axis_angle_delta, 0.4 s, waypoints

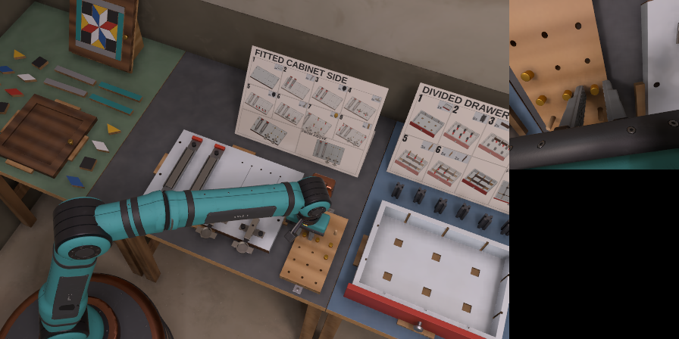R 395 -678 32, 0 0 -100, 21 98 0, 26. Camera -249 -678 1425, 51 11 -85, 21 -98 -1

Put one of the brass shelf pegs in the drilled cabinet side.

position: 0.1 0.1 0.3; rotation: 0.33 0.88 -0.34 0.4; gripper: 0.0
